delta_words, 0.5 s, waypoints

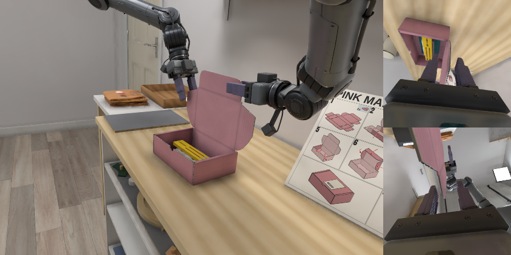R 135 151 762, -56 7 82, -82 0 -57, 43. L 3 231 957, 28 87 -41, 82 0 57, 38. Base. Camera 402, 2 34 94, 100 -6 0

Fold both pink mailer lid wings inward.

R right 0 close 43 L tipaway 0 close 38 B500500500
